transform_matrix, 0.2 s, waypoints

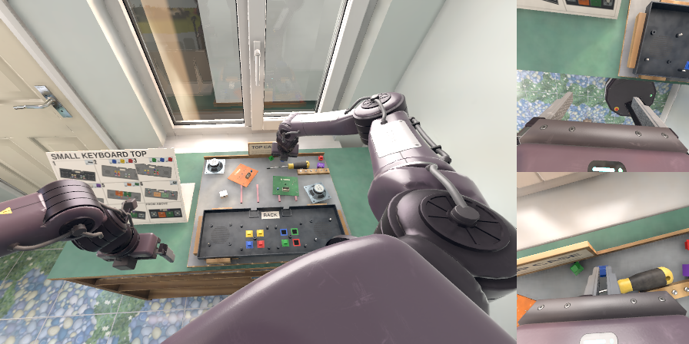R 587 -490 51, 31 -26 -91, -64 -77 -1, 11. L 405 123 174, 0 0 -100, -50 -86 0, 110. Base. Head -33 51. Camera 121 -44 732, 52 -34 -78, -55 -84 0
right matrix: 0.699 -0.642 0.314 0.587 -0.589 -0.766 -0.256 -0.490 0.405 -0.006 -0.914 0.051; gripper: 0.011
left matrix: 0.865 -0.502 -0.003 0.405 -0.502 -0.865 0.000 0.123 -0.003 0.001 -1.000 0.174; gripper: 0.110
base: 0.000 0.000 0.000
head: -0.580 0.891

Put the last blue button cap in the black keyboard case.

right matrix: 0.375 -0.917 0.138 0.494 -0.870 -0.399 -0.290 -0.419 0.321 -0.012 -0.947 0.091; gripper: 0.008
left matrix: 0.860 -0.511 0.004 0.404 -0.511 -0.860 -0.008 0.123 0.007 0.005 -1.000 0.174
base: 0.000 0.001 -0.001
